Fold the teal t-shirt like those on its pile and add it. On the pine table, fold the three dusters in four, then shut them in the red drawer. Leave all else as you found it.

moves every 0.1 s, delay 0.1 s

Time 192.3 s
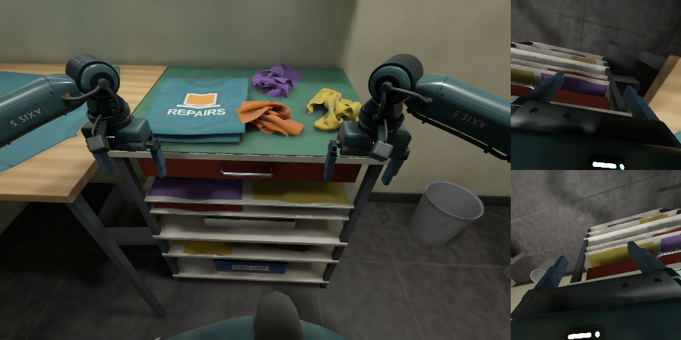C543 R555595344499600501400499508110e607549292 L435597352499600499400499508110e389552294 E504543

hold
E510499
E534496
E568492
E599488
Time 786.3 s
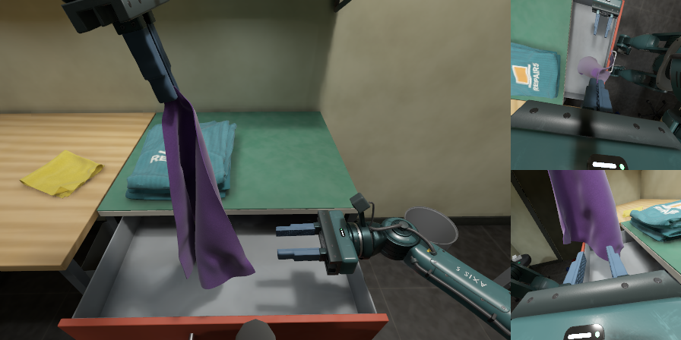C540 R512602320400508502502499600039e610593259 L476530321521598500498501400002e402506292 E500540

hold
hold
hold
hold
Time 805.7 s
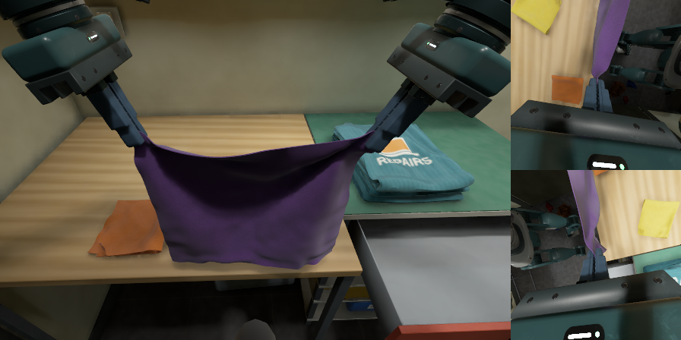C540 R538545317459591501502500600002e614539289 L463544318526597499498500400002e387517285 E500540

R501503476 L497503477500499500500
R501505478500499500500 L497505479
R500508485 L498508484
R500513491499499500500 L498513491
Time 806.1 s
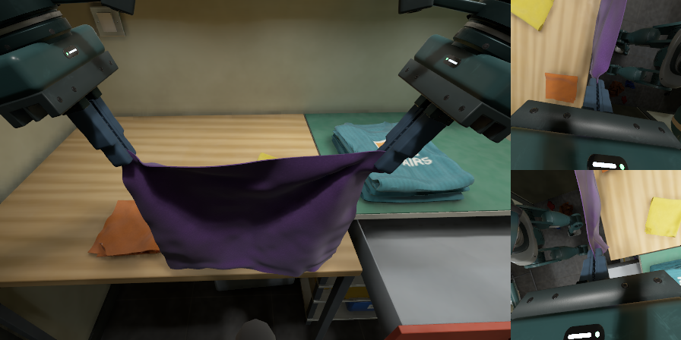C540 R538546308459591501501499600002e617539286 L462546310526597500499500400002e384518281 E500540

R500518495 L498518496
R499523498 L499523498
R499525499 L499525498
R500523501 L499522500
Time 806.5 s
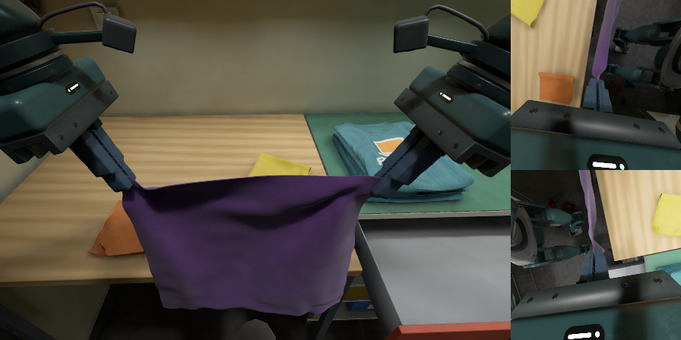C540 R538554305459591500500500600002e619543283 L461553307526597500499500400002e381522279 E500540

R500518503501500500500 L500518503501500500500e498504498
R500514507502500500500 L500514508502500500500
R500512513502501500500 L500512513502499500500
R500510519502501500500 L500510518502499500500
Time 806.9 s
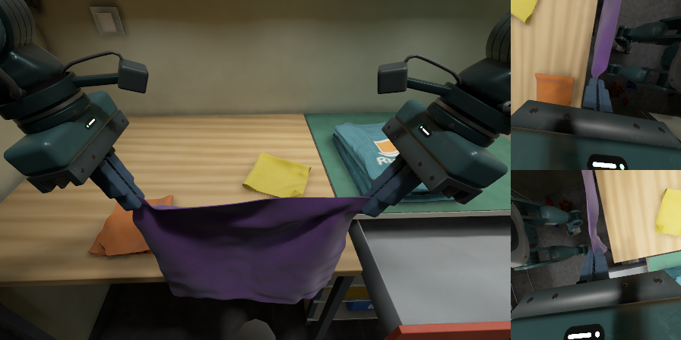C540 R538563306460591501499499600002e621547281 L461562309526597501499501400002e380524278 E500540

R500509522502500500500 L500509522503500500500
R500508525503500500500 L500509525
R500508527503500500500 L500509526502500500500
R500509528502500500500 L500508528503500500500
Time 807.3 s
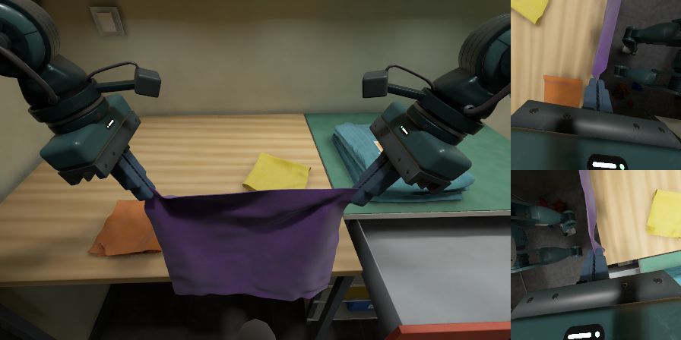C540 R538567316460591504500496600002e619549283 L461566318526596504500504400002e382526282 E500540

R499509527502500500500 L500509527503500500500
R499509525503500500500 L500510525503500500500
R499510523503500500500 L500510523
R500511521503501500500e497501503 L500510521503500500500e506500507
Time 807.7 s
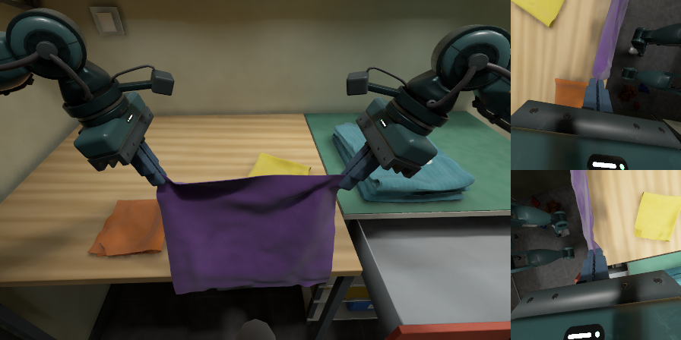C540 R538571328460591507499493600002e616552286 L461570330526596507500508400002e385528286 E500540

R500512521503501500500 L500511521503500500500
R500511520503500500500 L500511520503500500500
R500512519502500500500 L499512520503500500500
R500512519503500500500 L500512520503500500500
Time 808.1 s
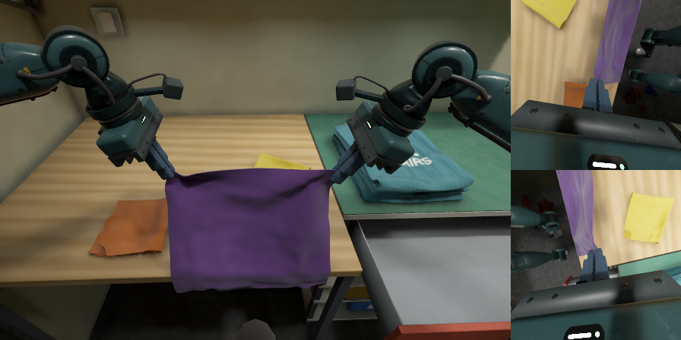C540 R538576337460591510500489599002e614553288 L461575339526596511500511401002e387530289 E500540

R500512519503500500500 L500513520502500500500
R500512520503501500500 L500512520503500500500
R499513519503500500500 L500513519503500500500
R499513518503500500500 L500513519503500500500
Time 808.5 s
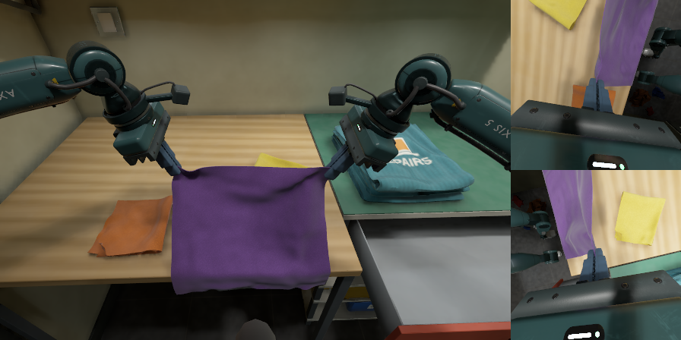C540 R538581346460590514500485599002e611555290 L461581348526595514500515401002e390532292 E500540

R500513519503500500500 L500513520503500500500
R500513519503500500500 L500513520503500500500
R500513518 L500513518503500500500
R500510513502500500500 L500510513
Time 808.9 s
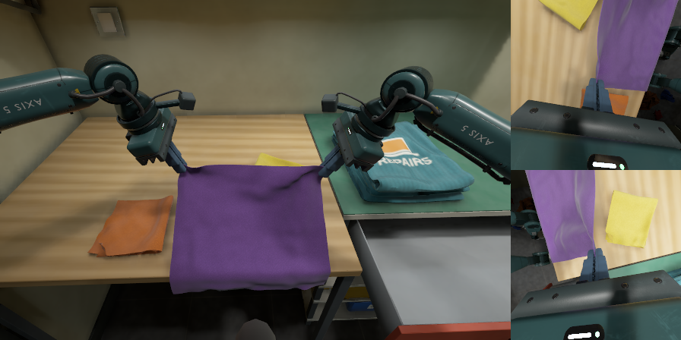C540 R538587354460590517500481598002e608558292 L461587357526595518499519402002e393535295 E500540

R500506508 L499506508
L500502503
R500501500 L500500501501499500500
hold
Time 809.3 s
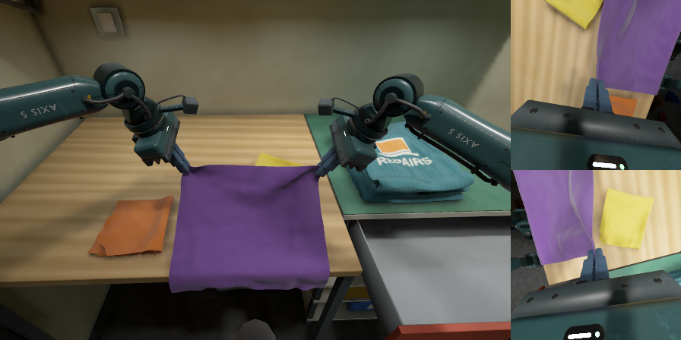C540 R538590358460590518500480598002e607559293 L461590361526595519499520402002e395537297 E500540

hold
hold
hold
hold
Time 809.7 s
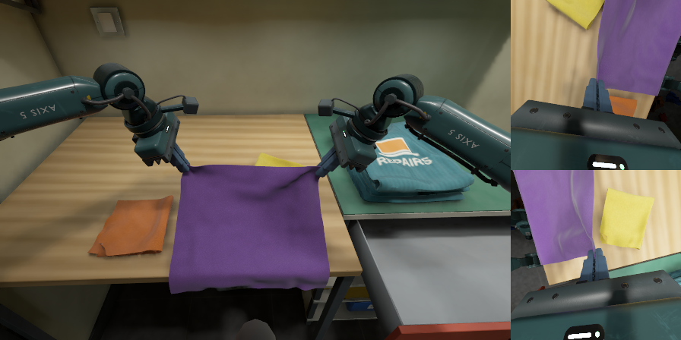C540 R538591358460590519500480598002e607559293 L461590361526594520500521402002e394537297 E500540

L501500500
hold
hold
hold
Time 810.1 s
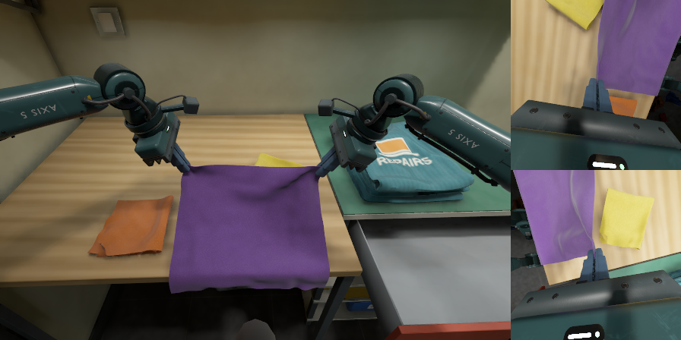C540 R538591358460590519500480598002e607559293 L462590361526594520500521402002e395537297 E500540

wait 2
R500500501 L500500501
R500499502 L500500503
R499499504501500501500 L499500505
R499500505 L499500507
R499500505501501500500 L500500508501500500500
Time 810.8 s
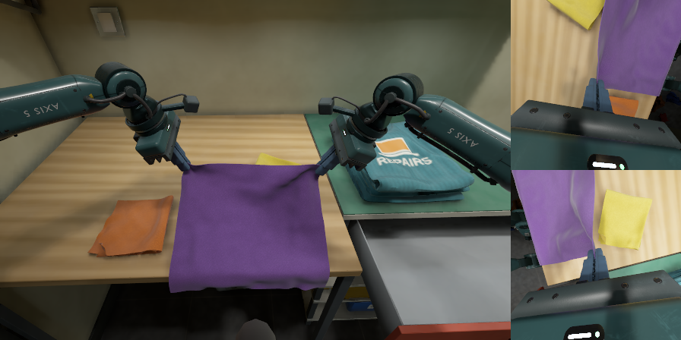C540 R538590359459589519500479598002e606559293 L461590362526594520500521402002e395537297 E500540

R500500505 L499499509
R500500505501500500500 L499499509
R499500505 L500500509501500501500
R499500505 L500500509
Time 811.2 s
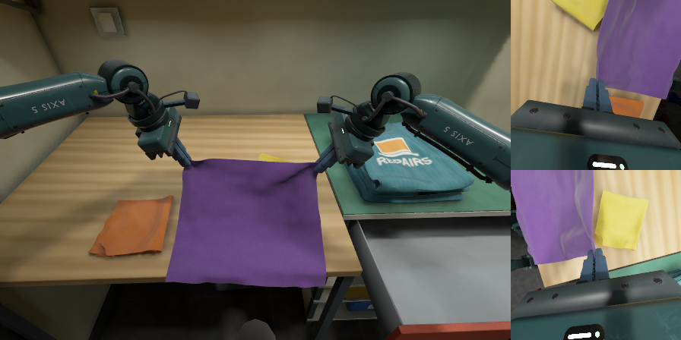C540 R538590362459589520500478598002e605559294 L461590366526594521500521402002e397537299 E500540

R500500505501500500500 L499500508
R500499504 L500500506
L500500503
R500500501
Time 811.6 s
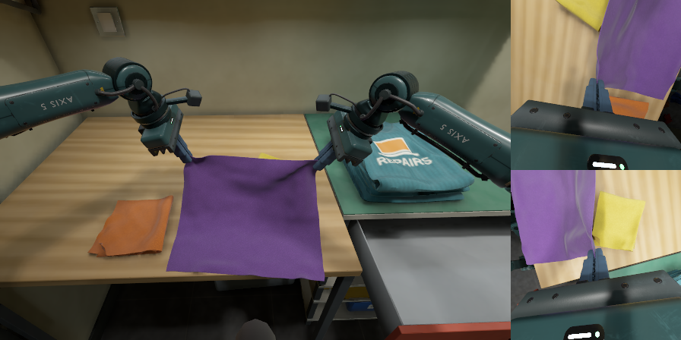C540 R538590364459589521500477597002e604559295 L461590369525594521500522402002e399537300 E500540

L499500501
hold
hold
hold
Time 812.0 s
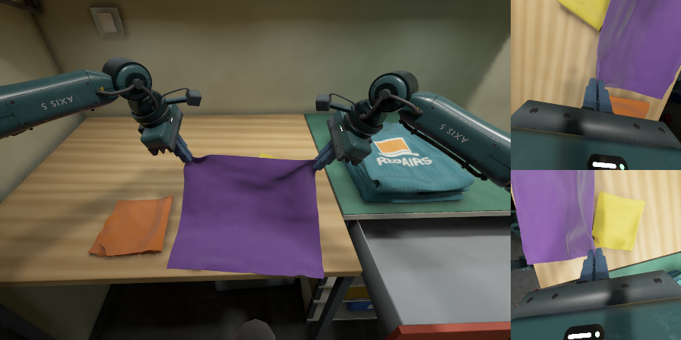C540 R538590364459589521500477597002e604559295 L461590370525594521500522402002e399537300 E500540

hold
hold
R500501498 L500501498501501500500
R500502496501500500500 L499502495502501499500
R499505492503500500500 L498504491503500499500
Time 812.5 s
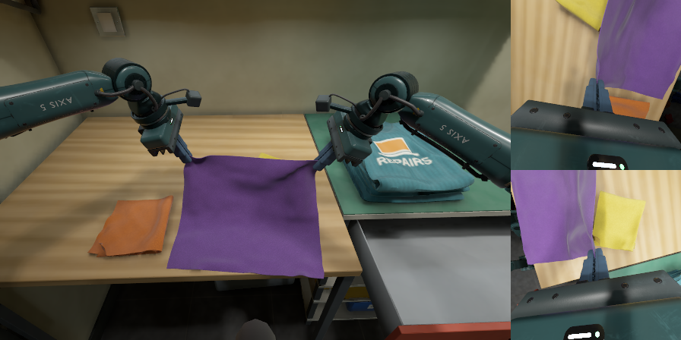C540 R538591363459589521500477597002e604559295 L461590369526594522499523403002e399537300 E500540

R498507488503500500500 L498506487503500500500e488499491
R499507486503500500500 L497507486503500500500e488497490
R499508486504500500500 L497508486504500500500e487501489
R498508487504500501500 L497508486504500500500
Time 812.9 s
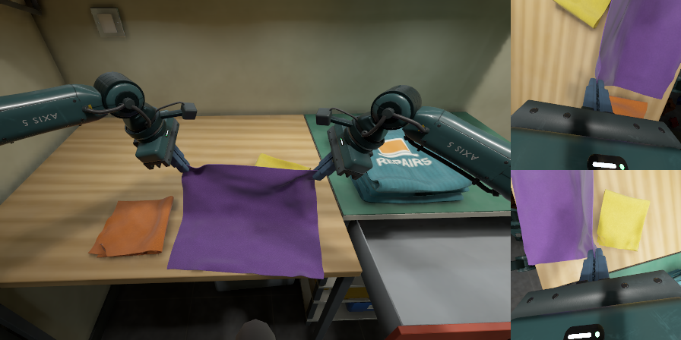C540 R537593358460588526500472596002e608560292 L460593364526593527499528404002e394537296 E500540

R498507487503500501500 L498506486504500499500
R498509486503500500500 L497508486503500499500
R499508487503500500500 L497509487502500500500
R499508487503500500500 L498509487502500500500
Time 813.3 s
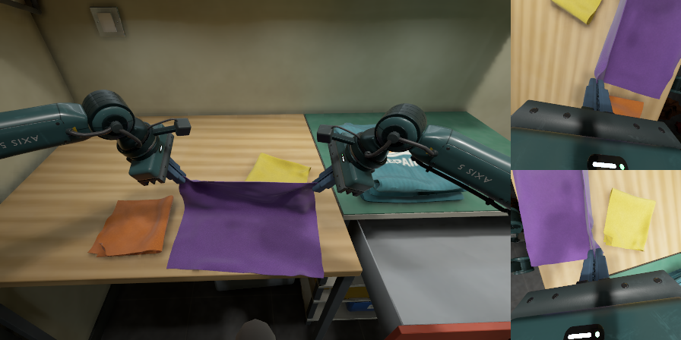C540 R536597352459586530500467594002e612563287 L458596357527591532500533406002e388539291 E500540

R499509487 L498508486503500500500
R498509487502500500500 L498508486503500500500
R498508487503500500500 L497509487503500500500
R498508487503500500500 L497510487503500500500
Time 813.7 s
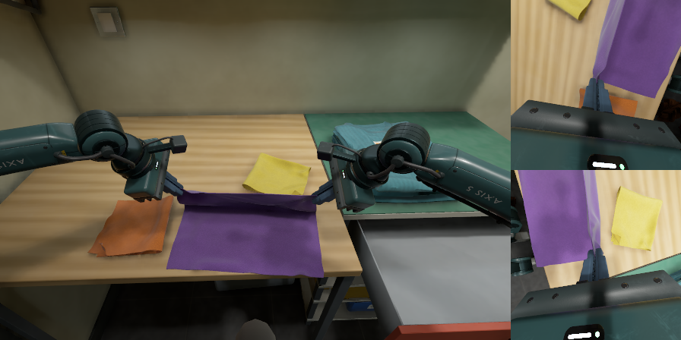C540 R535601346459585534500463593002e615564283 L458600351527589536500537407002e385541287 E500540

R498508488503500500500 L498509487502500500500
R499509488503500500500 L498509487502500500500
R499509488502500500500 L498509487503500500500
R499507491502500500500 L498507491
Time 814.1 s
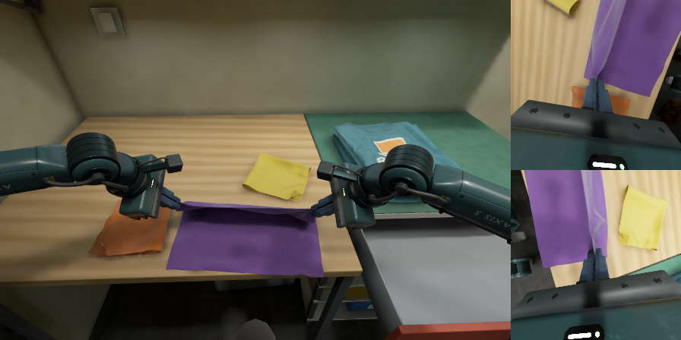C540 R534605340459583537500459591002e617566279 L456604345527588540500541409002e381543283 E500540

R499504495 L499504495
L500502497
R500500499
hold
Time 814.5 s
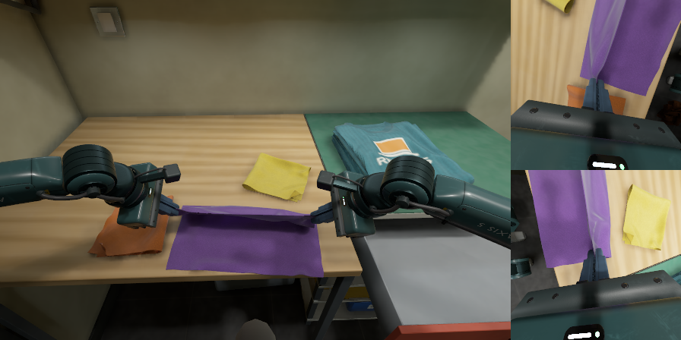C540 R534606338459583539500458591002e618567277 L456606343527587540500542409002e380544281 E500540

hold
L500500501501500500500
hold
R500501499 L500501498
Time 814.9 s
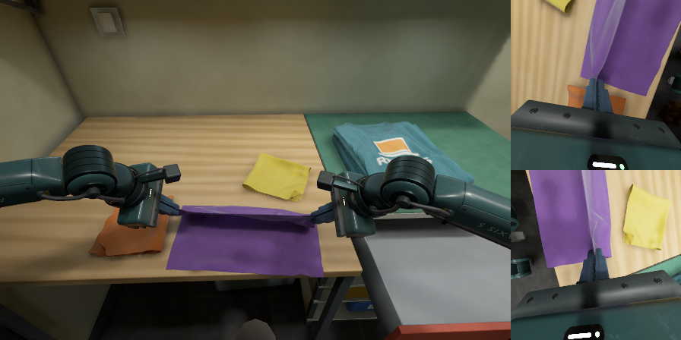C540 R534606338459583538500458591002e618567277 L456606343527587541500543410002e380544281 E500540

R500503497501500500500 L499503496
R500506493 L499506492501500501500
R500508490502500500500 L500508489
R500509489 L499509488502500500500
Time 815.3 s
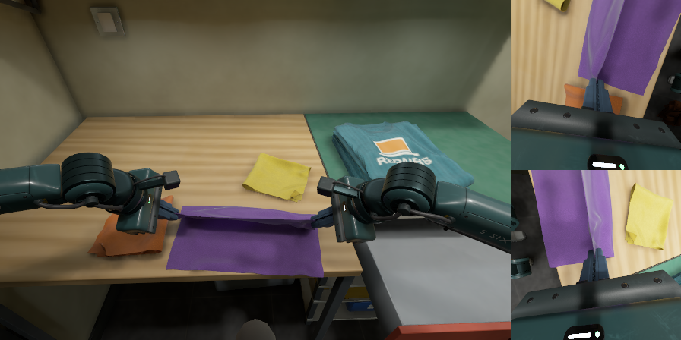C540 R534608336459582539500457590002e619567276 L456608341526587542500543410002e379545280 E500540

R500508489502500500500 L499509488502500500500
R500508489 L499509488502500500500
R500508488501500500500 L500509488e497502495
R500509488502500500500 L500508488501500500500e497502495
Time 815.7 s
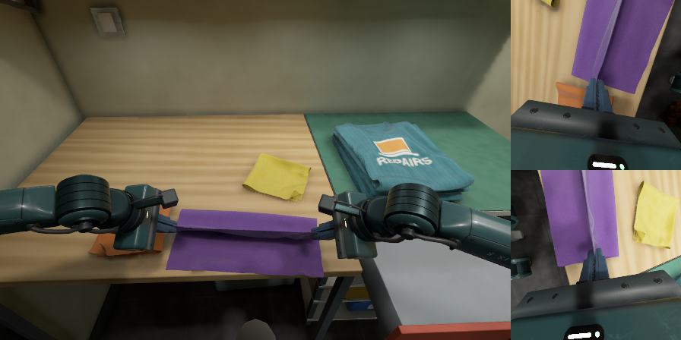C540 R534611331459581541500455589002e621568272 L456612335526586544500546411002e378547277 E500540

R500509489 L499508488502500500500e497502494
R500509489501500500500 L499509487
R500508489501500500500 L500508488
R501508488 L500509487
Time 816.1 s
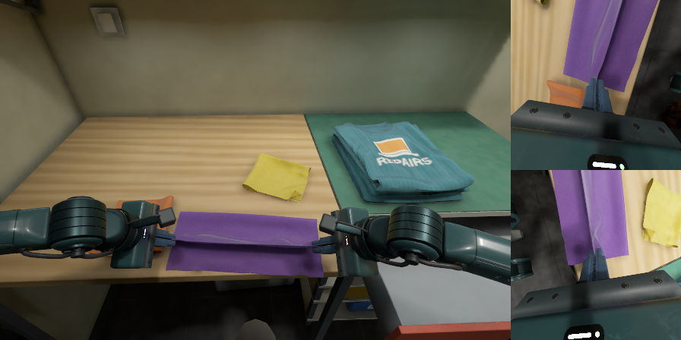C540 R534616326459581543500453588002e622570268 L456616330526585546500548412002e376548275 E500540

R500508488501500500500 L500508487501500501500
R500508488 L500508487
R500508489 L500508488501500500500
R500506492 L500506491
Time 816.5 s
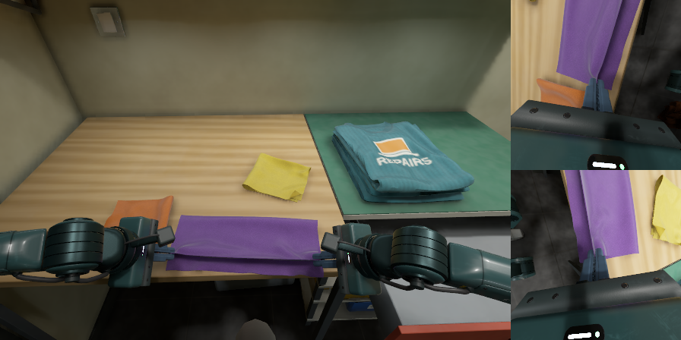C540 R534619321459580544500452588002e623571265 L456619324526585547499548412002e375550272 E500540

R501504495 L500504495
L500501498
hold
hold
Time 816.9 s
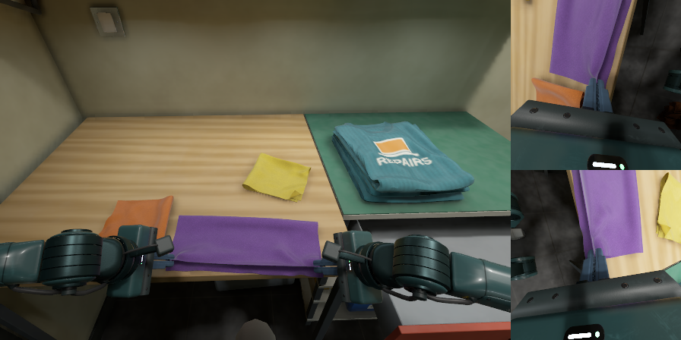C540 R534620319459580544500452588002e624571263 L456621322526584547499549413002e375551271 E500540

R501499499 L500500499
R502498497499500500510 L500499498499499500510
R501498497499500500507 L500498498497499500507
R500498499499500500512 L500498498497500500513
R500499499 L500499499497500500500
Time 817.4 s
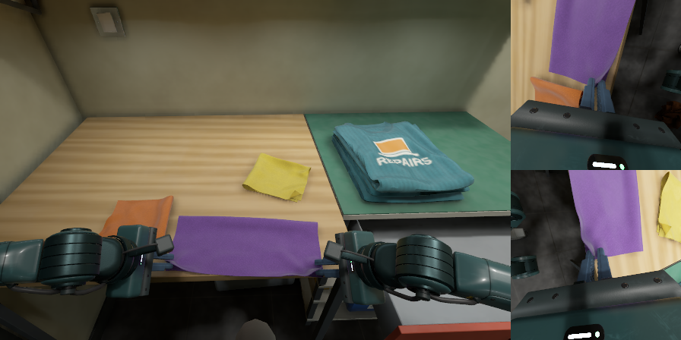C540 R535620318459581543500453588008e624571263 L456620321526585545500547412008e375551271 E500540

R500499499499500500508 L500499499497500500509
R501499499 L500499499497500500500
R500499499 L500499498497500500500
R500499497499501499500 L500499496496500500500
